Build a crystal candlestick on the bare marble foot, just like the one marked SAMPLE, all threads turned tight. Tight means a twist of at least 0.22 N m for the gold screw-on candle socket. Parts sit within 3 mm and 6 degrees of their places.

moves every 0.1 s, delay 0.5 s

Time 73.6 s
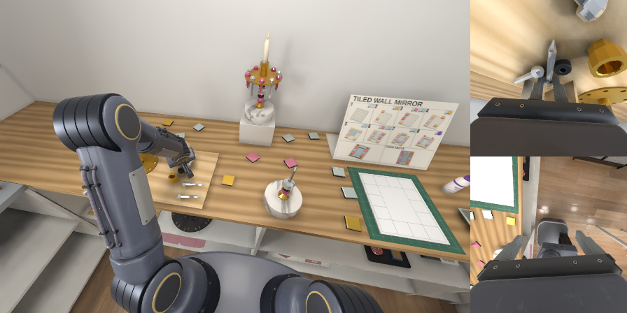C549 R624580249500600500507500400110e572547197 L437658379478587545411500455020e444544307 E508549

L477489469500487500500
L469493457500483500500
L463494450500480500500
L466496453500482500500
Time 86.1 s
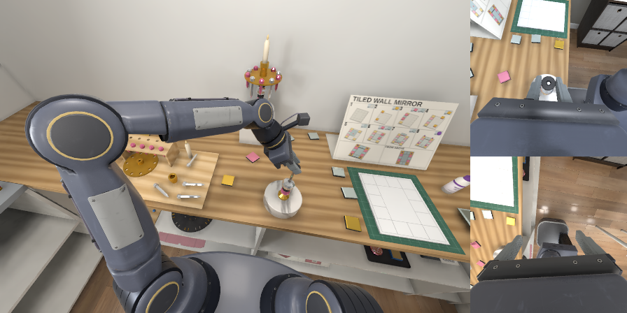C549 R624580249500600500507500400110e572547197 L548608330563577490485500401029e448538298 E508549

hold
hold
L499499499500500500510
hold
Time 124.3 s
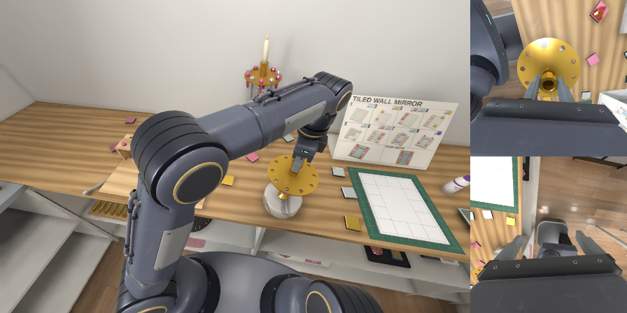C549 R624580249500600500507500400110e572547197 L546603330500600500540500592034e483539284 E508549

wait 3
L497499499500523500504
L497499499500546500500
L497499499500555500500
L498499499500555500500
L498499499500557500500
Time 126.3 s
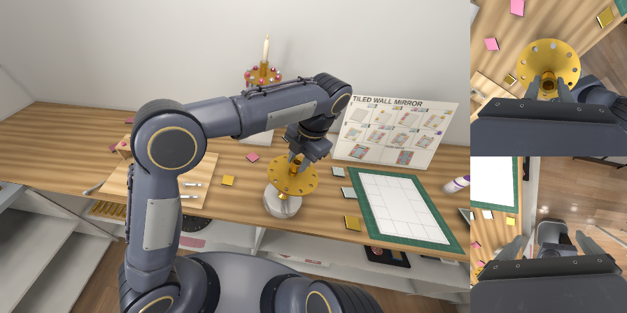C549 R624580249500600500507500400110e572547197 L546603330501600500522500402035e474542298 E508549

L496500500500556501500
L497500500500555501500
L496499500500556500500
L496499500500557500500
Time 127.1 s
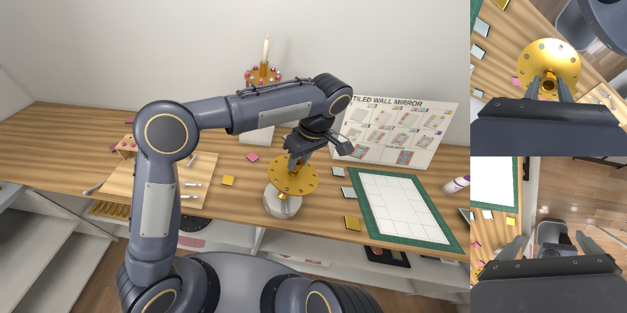C549 R624580249500600500507500400110e572547197 L546603330500600500401500487035e471546307 E508549

hold
L497499500500502500500
hold
L499499499
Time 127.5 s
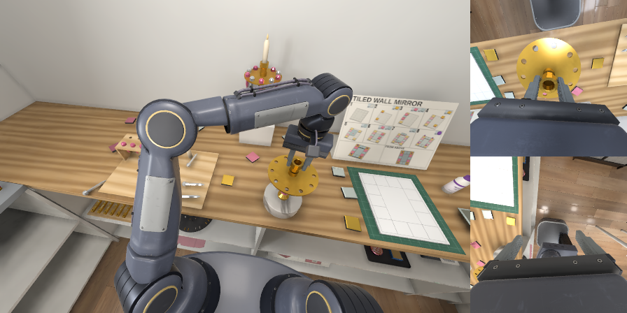C549 R624580249500600500507500400110e572547197 L546603330500600500417500556035e470549312 E508549

hold
hold
hold
L498499499500500500511
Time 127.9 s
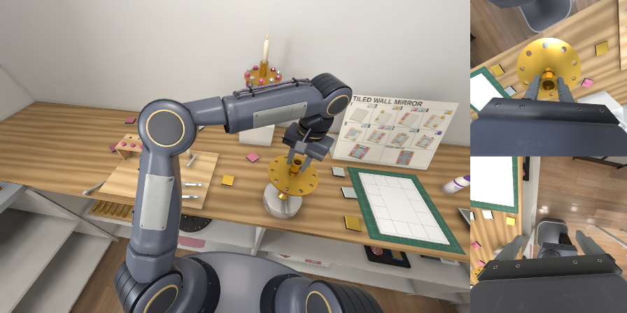C549 R624580249500600500507500400110e572547197 L546603330500600500423500563035e470550312 E508549

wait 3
L499500500500498500500
L499500500500482500500
L498500500500461500500
L498499500500450500500
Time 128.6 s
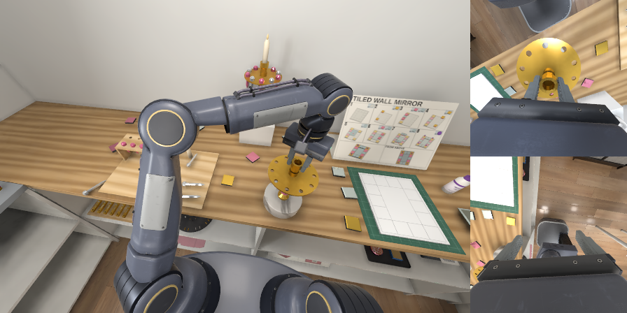C549 R624580249500600500507500400110e572547197 L546603330500600500423500563045e470550312 E508549

L498499499500447500500
L499499499500447500500
L499499499500447500500
L499499500500448500500
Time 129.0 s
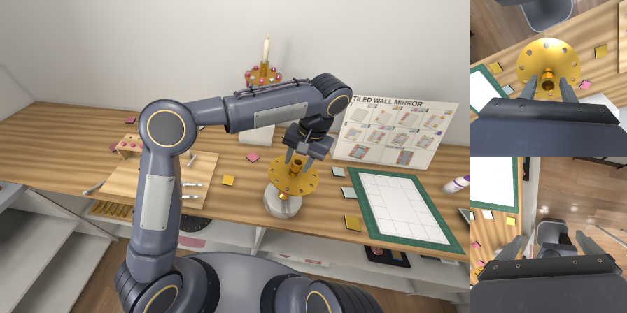C549 R624580249500600500507500400110e572547197 L546603330500600500412500547046e471549310 E508549

L499499499500447500500
L499499500500446500500
L498499499500447500500
L499499499500447500500
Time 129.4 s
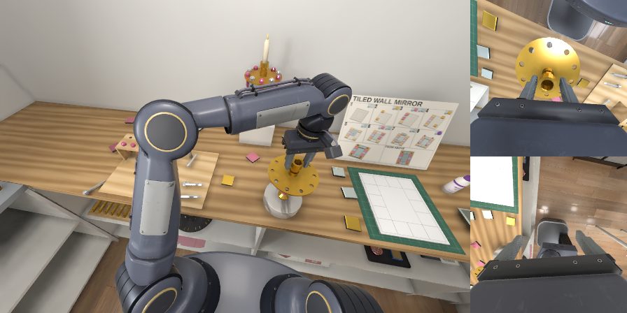C549 R624580249500600500507500400110e572547197 L546603330500600499405500470046e472546306 E508549

L499500499500446500500
L499500500500446500500
L498499500500447500500
L499499499500447500500
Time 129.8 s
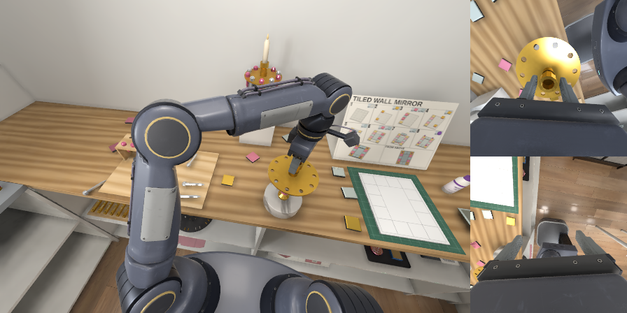C549 R624580249500600500507500400110e572547197 L546603330500600499455500411046e473543301 E508549

L499500499500446500500
L499500499500446500500
L499499500500446500500
L499499500500447500500
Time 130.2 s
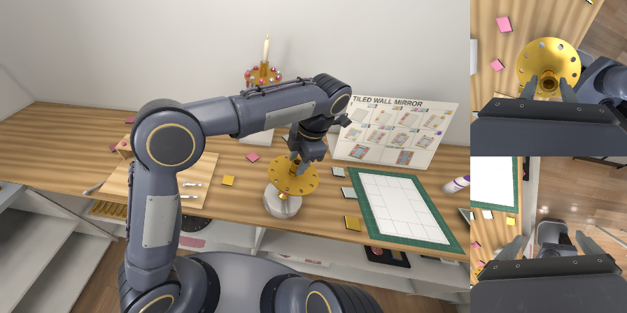C549 R624580249500600500507500400110e572547197 L546603331500600500533500406046e475541297 E508549

L499499500500447500500
L498500499500447500500
L498500499500447500500
L499499499500446500500
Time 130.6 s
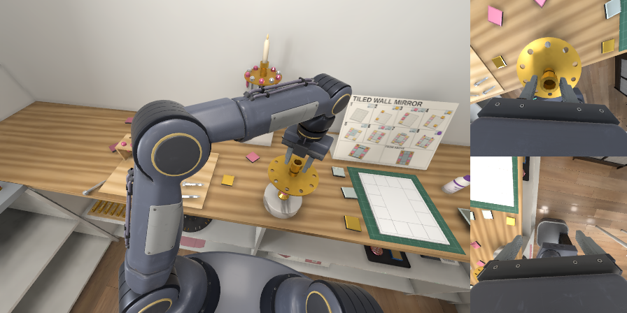C549 R624580249500600500507500400110e572547197 L546603330500600500595500469046e478540292 E508549

L499499500500446500500
L499499500500446500500
L499499499501448500500
L499500499501464500500
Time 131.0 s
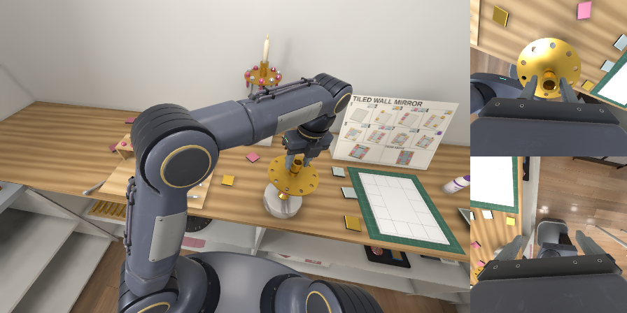C549 R624580249500600500507500400110e572547197 L546603331500600500593500537046e481539287 E508549

L499500499500485500500
hold
hold
L498500500500500500484
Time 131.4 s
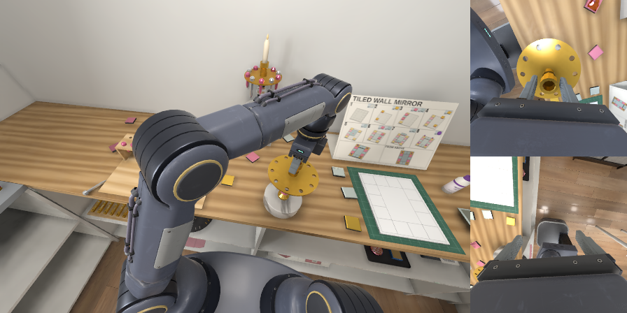C549 R624580249500600500507500400110e572547197 L546603331500600500538500593046e484539283 E508549

hold
hold
hold
hold
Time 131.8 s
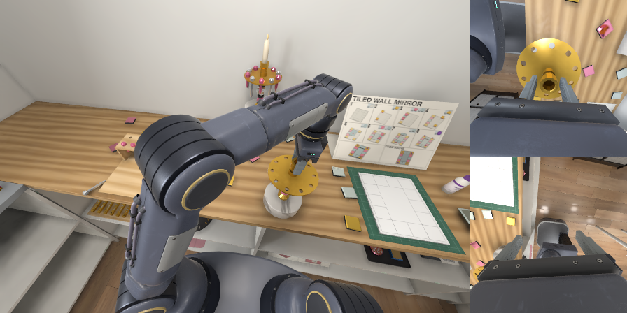C549 R624580249500600500507500400110e572547197 L546603330500600500516500599046e485539282 E508549

L499499499
L499499499500502499500
L499499499500519499493
L499499499500539500504
L499499499500550500500
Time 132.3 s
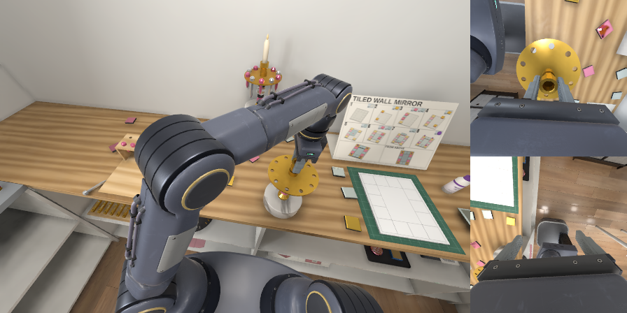C549 R624580249500600500507500400110e572547197 L546603331499600500516500599035e485539282 E508549

L499499498500554500500
L499499498500554500500
L498499498500553500500
L498499498500554500500
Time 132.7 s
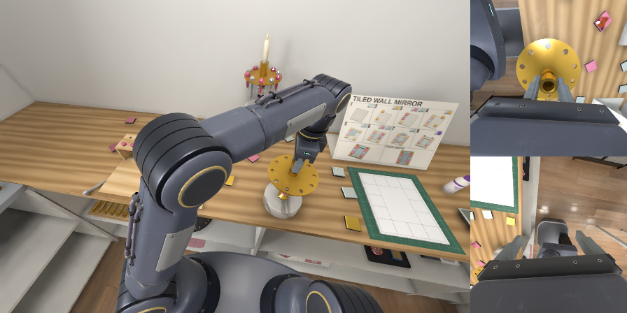C549 R624580249500600500507500400110e572547197 L546603331500600500543500590035e483539284 E508549

L498499497500554500500
L498499497500553500500
L497499498499553500500
L497500498499554501500
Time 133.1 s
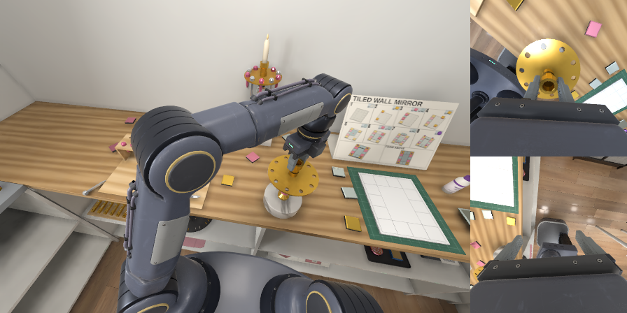C549 R624580249500600500507500400110e572547197 L546603331500600501598500522035e480539288 E508549

L497500498500554501500
L497500498500553501500
L496500498500553501500
L496500499500554501500
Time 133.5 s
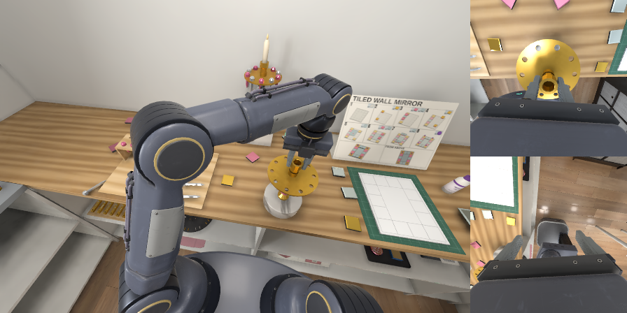C549 R624580249500600500507500400110e572547197 L546603331501600500589499455035e477540293 E508549

L496500499500554501500
L496500500500553501500
L496500500500554501500
L496500500500553501500
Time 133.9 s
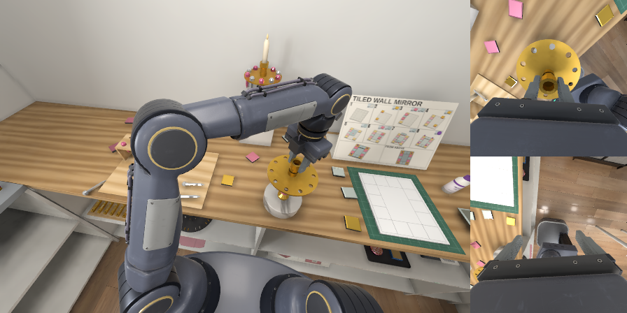C549 R624580249500600500507500400110e572547197 L546603330501600500519500402035e474542298 E508549

L496500501500553501500
L496500501500553501500
L496500501500553501500
L497500501501553501500
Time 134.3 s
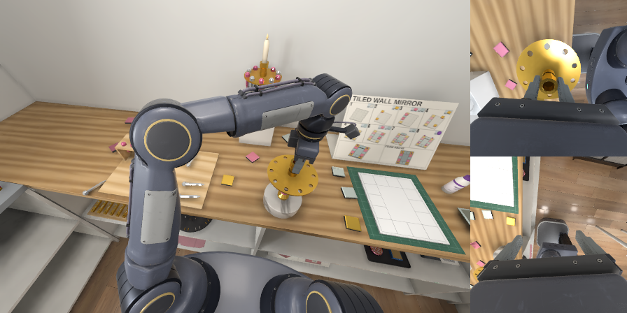C549 R624580249500600500507500400110e572547197 L546603330501600500450500413035e472544302 E508549

L497500501501554500500
L497499502500553500500
L497499502500551500500
L497499502500535500500
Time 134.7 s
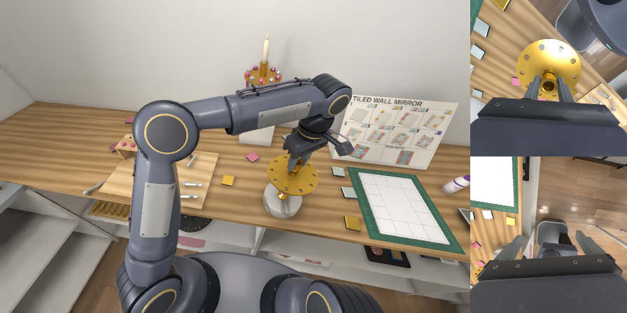C549 R624580249500600500507500400110e572547197 L546603330500600500403500474035e471546307 E508549

L498499502500515500500
hold
hold
L499499500500500500500
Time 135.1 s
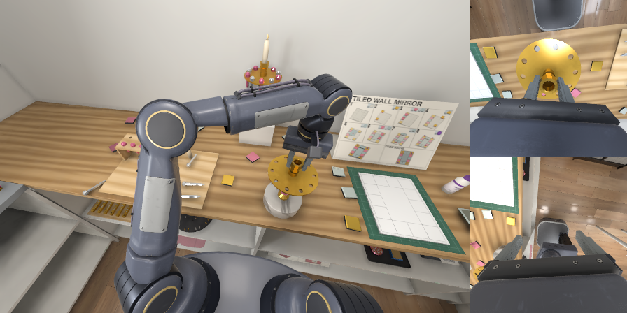C549 R624580249500600500507500400110e572547197 L546603330500600500414500551035e470549311 E508549

hold
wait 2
L499499499
hold
hold
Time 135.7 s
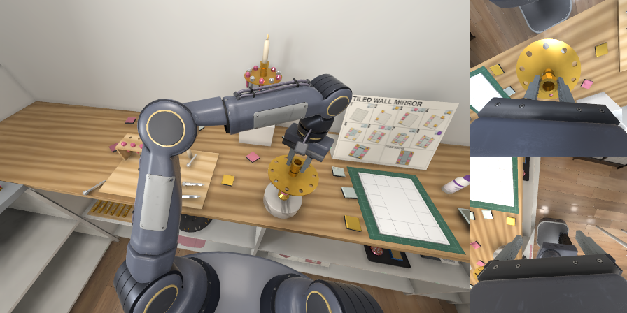C549 R624580249500600500507500400110e572547197 L546603330500600500422500562035e470550312 E508549

hold
L499499499500500500511
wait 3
L498500500500497500500
L498500501500479500500
L498499501500459500500
L499499500500449500500
L499499500501447500500
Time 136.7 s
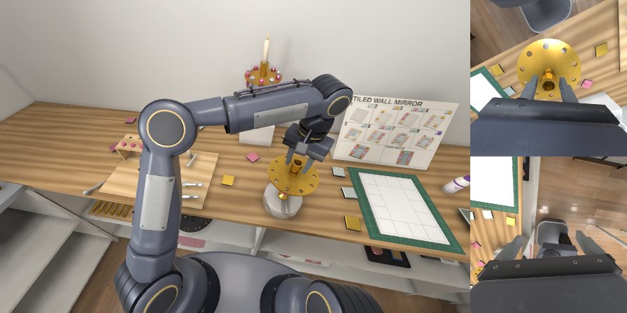C549 R624580249500600500507500400110e572547197 L546603330500600500422500562046e470550312 E508549

L499499500501447500500
L498499499500447500500
L498499499500446500500
L499499499500446500500
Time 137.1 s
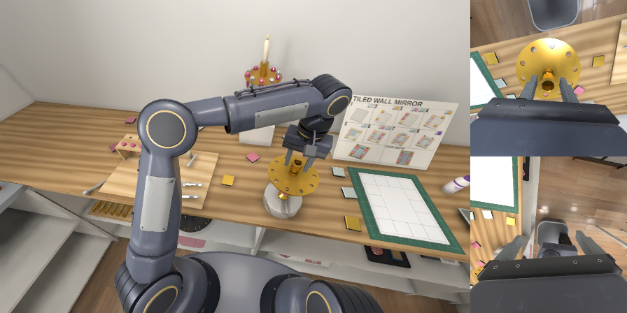C549 R624580249500600500507500400110e572547197 L546603330500600499403500525046e471548309 E508549

L499500499500447500500
L499500500500447500500
L499499500500447500500
L499499499500447500500
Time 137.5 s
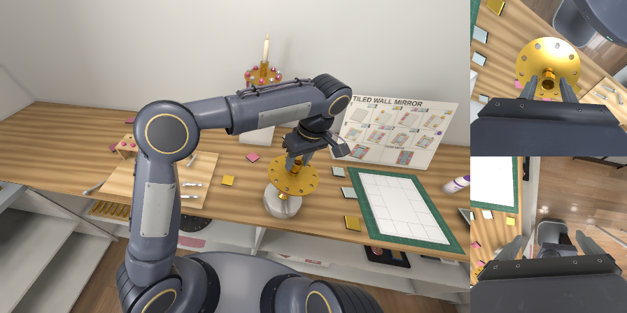C549 R624580249500600500507500400110e572547197 L546603330500600500415500448046e472545304 E508549

L499499499500446500500
L498499499500447500500
L499499499500447500500
L499500500501448500500
